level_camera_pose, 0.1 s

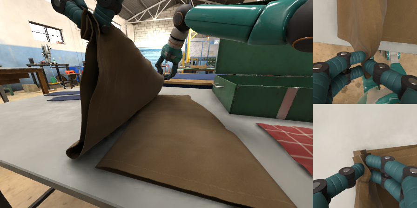R 36 55 558, -23 82 52, 88 41 -25, 0, tips 0 -8 142, 12 9 144, -12 10 144. L -67 -47 149, -2 100 0, 98 2 -21, 0, tips 0 7 142, 12 -7 144, -12 -7 144. Base. Head 0 20. Camera 170, 0 34 94, 100 0 0
R509514389477582552588541475000t500500500i500500500m500500500 L483488287498600500598502479000t500500500i500500500m500500500 B500500500 E500500

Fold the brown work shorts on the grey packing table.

R512515389472580553585547474000t500521487i500484492m500483493 L489491286499600500597501478000t500479488i500518491m500516492
